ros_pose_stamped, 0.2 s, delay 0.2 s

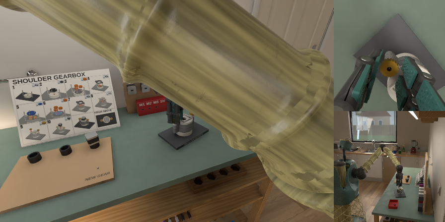R 204 -711 930, 0 0 -100, -56 -83 0, 31. Camera 365 -162 1263, -20 -86 -47, -97 24 -3
pose: {position: {x: 0.2042, y: -0.7105, z: 0.9298}, orientation: {x: -0.956, y: 0.292, z: 0.002, w: 0.001}}
gripper: {position: 0.0310}

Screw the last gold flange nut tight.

pose: {position: {x: 0.2043, y: -0.7107, z: 0.9296}, orientation: {x: -0.904, y: 0.427, z: 0.002, w: 0.002}}
gripper: {position: 0.0120}
